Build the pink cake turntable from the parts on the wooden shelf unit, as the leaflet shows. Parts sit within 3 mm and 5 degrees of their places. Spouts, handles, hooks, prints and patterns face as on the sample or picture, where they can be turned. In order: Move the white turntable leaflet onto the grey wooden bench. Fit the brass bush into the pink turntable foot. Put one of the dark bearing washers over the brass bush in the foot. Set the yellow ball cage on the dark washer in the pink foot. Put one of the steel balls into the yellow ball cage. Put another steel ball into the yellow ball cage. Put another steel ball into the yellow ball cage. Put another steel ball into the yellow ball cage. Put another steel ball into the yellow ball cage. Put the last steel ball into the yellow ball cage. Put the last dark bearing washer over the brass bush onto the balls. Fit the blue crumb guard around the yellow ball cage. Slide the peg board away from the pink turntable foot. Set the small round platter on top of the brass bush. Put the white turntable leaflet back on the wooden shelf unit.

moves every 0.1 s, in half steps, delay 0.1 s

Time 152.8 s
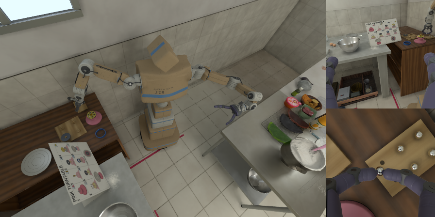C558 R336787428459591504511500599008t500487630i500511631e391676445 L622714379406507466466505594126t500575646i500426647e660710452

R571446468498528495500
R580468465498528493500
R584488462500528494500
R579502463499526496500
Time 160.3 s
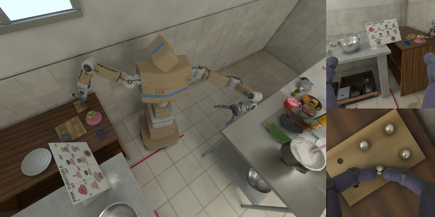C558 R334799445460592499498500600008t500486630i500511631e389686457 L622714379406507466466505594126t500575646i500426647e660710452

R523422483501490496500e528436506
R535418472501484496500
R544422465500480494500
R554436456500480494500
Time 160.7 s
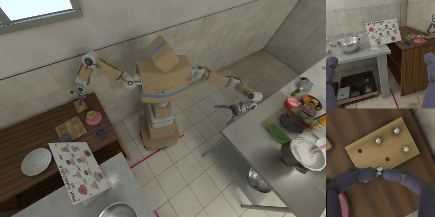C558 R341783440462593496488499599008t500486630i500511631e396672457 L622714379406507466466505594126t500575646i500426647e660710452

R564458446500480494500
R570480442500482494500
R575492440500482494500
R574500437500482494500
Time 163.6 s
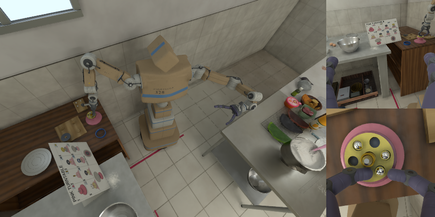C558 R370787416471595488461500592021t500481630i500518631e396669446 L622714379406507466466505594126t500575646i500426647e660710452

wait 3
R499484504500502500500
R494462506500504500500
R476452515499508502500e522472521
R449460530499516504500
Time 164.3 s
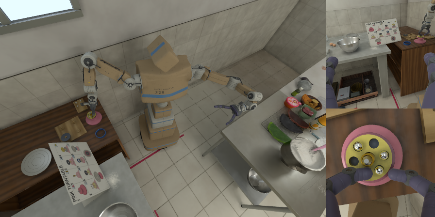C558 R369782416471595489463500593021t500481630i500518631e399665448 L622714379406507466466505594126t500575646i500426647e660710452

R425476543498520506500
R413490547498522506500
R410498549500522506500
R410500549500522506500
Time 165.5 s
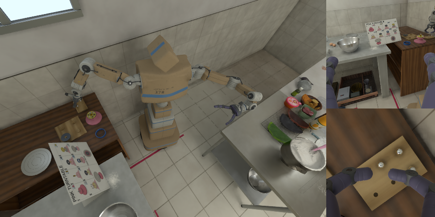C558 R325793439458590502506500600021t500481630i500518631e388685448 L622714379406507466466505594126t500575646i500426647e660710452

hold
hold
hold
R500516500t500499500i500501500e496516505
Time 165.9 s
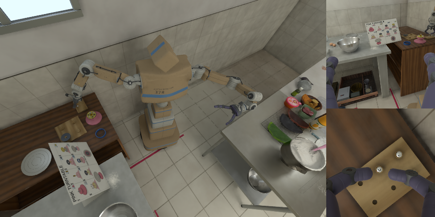C558 R325794440457590503507500600021t500481630i500518631e388686448 L622714379406507466466505594126t500575646i500426647e660710452

R499532497497500501500e492528499
R499538497i500501500e490532492
R500528500e493524491
R502514501e496514494
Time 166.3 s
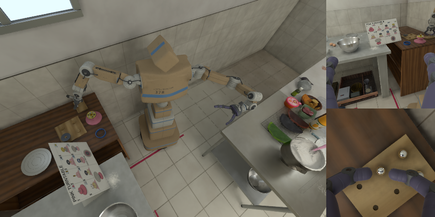C558 R325801439457590502507501600022t500480630i500519631e386692447 L622714379406507466466505594126t500575646i500426647e660710452

R501504503e498506499
hold
hold
Rt500506500i500495500
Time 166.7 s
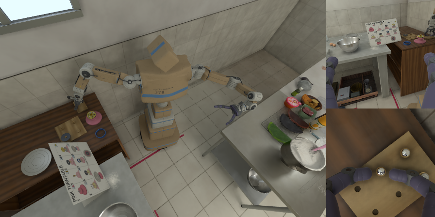C558 R325802439457590502507501600023t500480630i500519631e386692447 L622714379406507466466505594126t500575646i500426647e660710452

hold
Ri500495500
Rt500503500i500495500
Rt500502500i500495500
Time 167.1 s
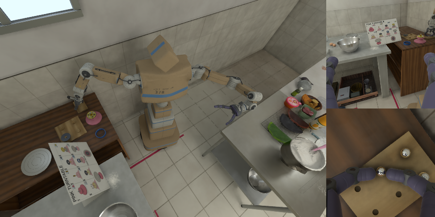C558 R325802439457590502507501600012t500486630i500514631e386692447 L622714379406507466466505594126t500575646i500426647e660710452

Rt500503500i500495500
Rt500499499i500499499
Rt500501498i500496497
R502492501t500502497i500495496
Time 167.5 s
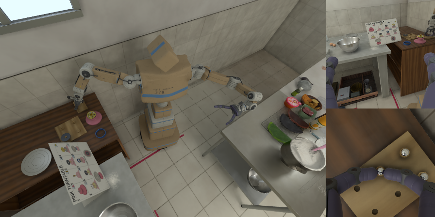C558 R325802439457590502507501600009t500487630i500512631e386692447 L622714379406507466466505594126t500575646i500426647e660710452

R505470498t500504498i500495497
R512442496501502498500i500494497
R524418485501504498500i500493497
R539406476499508496500t500503499i500494498
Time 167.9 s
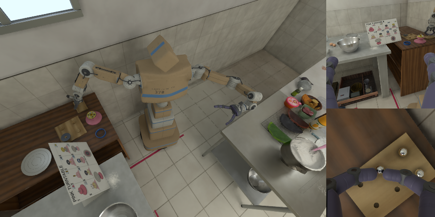C558 R326794438457590503508500600001t500489628i500507628e389683448 L622714379406507466466505594126t500575646i500426647e660710452

R554414462499508496500t500503499i500495498
R554438462499506496500t500502502i500499503
R531472479t500503502
R508494496t500503501
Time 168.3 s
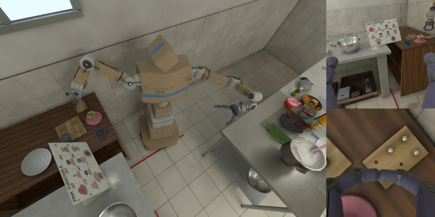C558 R337779430459591505512500599000t500491629i500505630e394672448 L622714379406507466466505594126t500575646i500426647e660710452

Rt500500499i500499500
Rt500502498i500496498
hold
R496502505t500502499i500497498
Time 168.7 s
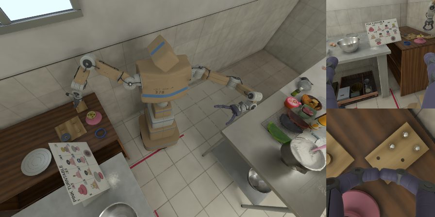C558 R337779430460591505513500599000t500492630i500505631e394672448 L622714379406507466466505594126t500575646i500426647e660710452

R485518514499498502500t500498499i500502499
R470536523501496503500t500493501i500509500
R459550530501494503500t500490500i500513500
R456554533501492503500
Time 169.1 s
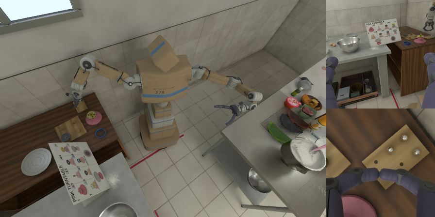C558 R332785434459591505511500599006t500487630i500509630e390678448 L622714379406507466466505594126t500575646i500426647e660710452

R462546529499492504500
R473532522t500499500
R485514512499498502500
R496502505
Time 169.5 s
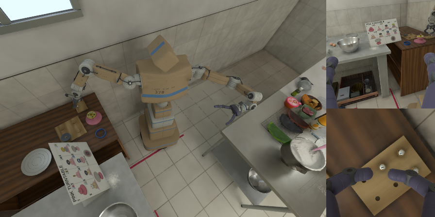C558 R325794438458591503507500600020t500481630i500518630e388686447 L622714379406507466466505594126t500575646i500426647e660710452

hold
hold
R501516503t500499500i500501500
R501534503
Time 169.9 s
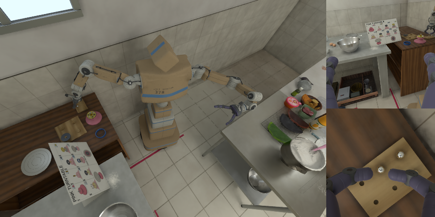C558 R325794439457590503506500600020t500481630i500518630e387687447 L622714379406507466466505594126t500575646i500426647e660710452

R499540502499500502500
R501532503t500499500i500501500
R501516503
hold
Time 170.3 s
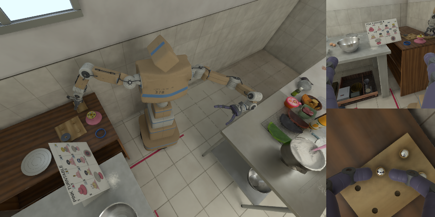C558 R325802439457590502506500600022t500480630i500519630e386692445 L622714379406507466466505594126t500575646i500426647e660710452

hold
hold
Rt500505500i500495500
hold
Rt500505500i500495500
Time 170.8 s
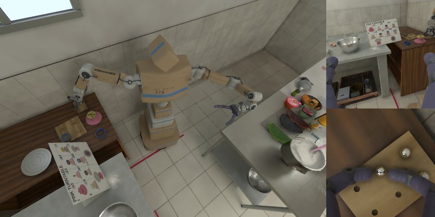C558 R325802439457590502506500600016t500484630i500516630e386692445 L622714379406507466466505594126t500575646i500426647e660710452

Rt500503500i500495500
Rt500502500i500495500
Rt500503500i500495500
Rt500503500i500501500
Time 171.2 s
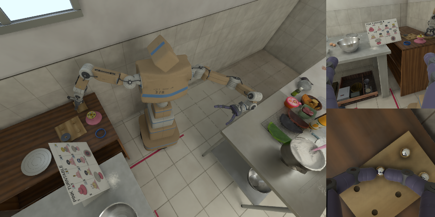C558 R325802439457590503506500600009t500486630i500512631e386692445 L622714379406507466466505594126t500575646i500426647e660710452

Rt500500499i500497498
Rt500502497i500494496
Rt500504497i500490495
R503482499500502500500i500492496
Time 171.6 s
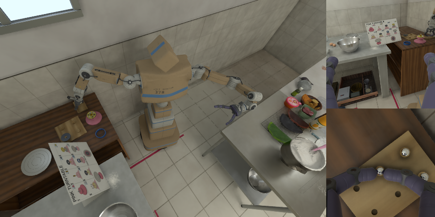C558 R325802439457590503506500600008t500486629i500511630e386692445 L622714379406507466466505594126t500575646i500426647e660710452

R508456496i500491496
R518430492501504498500t500506497e519444519
R530410481499506496500
R546408467499508496500i500491495
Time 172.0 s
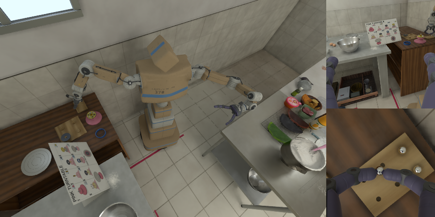C558 R328790436458591504509500600008t500487630i500511631e389682448 L622714379406507466466505594126t500575646i500426647e660710452

R562418456499508496500
R574442448499508496500
R585468441499508496500
R589490436499508496500
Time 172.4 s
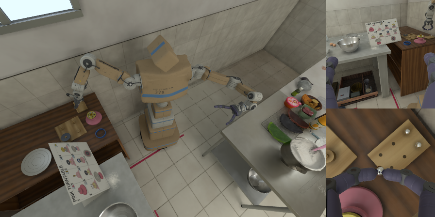C558 R343777426460591506515500599008t500487630i500511631e395670446 L622714379406507466466505594126t500575646i500426647e660710452

R594496434500508494500
R591500435500510494500
R591502437499510496500
R577508445499508496500
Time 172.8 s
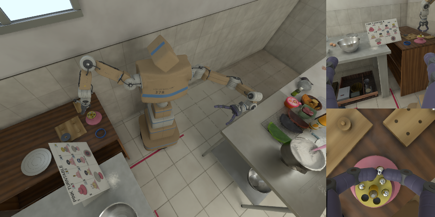C558 R362777412463592508521500598008t500487630i500511631e395668438 L622714379406507466466505594126t500575646i500426647e660710452

R562518458499506496500
R539518476
R516510491
R503500499498500499500
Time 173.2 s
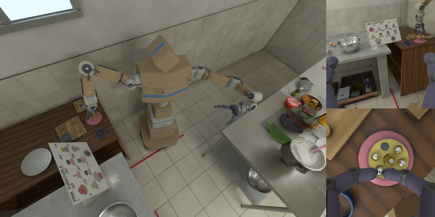C558 R371781405465593509524499597008t500487630i500511631e394672432 L622714379406507466466505594126t500575646i500426647e660710452

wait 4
R499498502
hold
R499498502
hold
